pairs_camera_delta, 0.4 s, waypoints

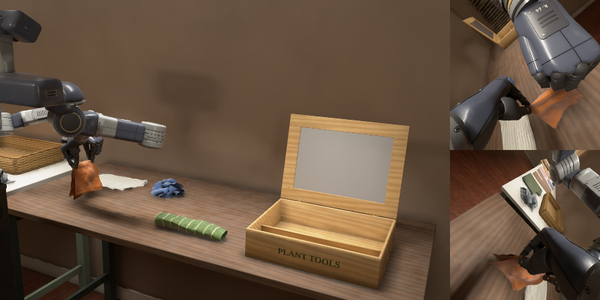R -622 63 1920, 7 90 43, -89 -14 44, 0, tips 13 38 124, 17 51 125, 6 45 63, -10 43 56, -22 42 51. L -574 39 2010, -2 97 25, -89 -13 44, 0, tips 14 -40 126, 17 -52 126, 6 -45 63, -10 -43 56, -22 -41 51. Base. Camera 1538, 2 -97 -25

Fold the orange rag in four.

R: position x=+0 y=-1 z=+0 rotation rx=+0.0 ry=+0.0 rz=-0.1 grip=+1 thumb thumb_x=+4 thumb_y=+19 thumb_z=-7 index index_x=+4 index_y=-19 index_z=-9 middle middle_x=+0 middle_y=-1 middle_z=+0 ring ring_x=+0 ring_y=+0 ring_z=+0 little little_x=+1 little_y=-1 little_z=+1 | L: position x=+0 y=-1 z=-1 thumb thumb_x=+3 thumb_y=-22 thumb_z=-8 index index_x=+3 index_y=+20 index_z=-8 middle middle_x=+0 middle_y=+0 middle_z=+1 ring ring_x=+0 ring_y=+0 ring_z=+0 little little_x=+1 little_y=+1 little_z=+1
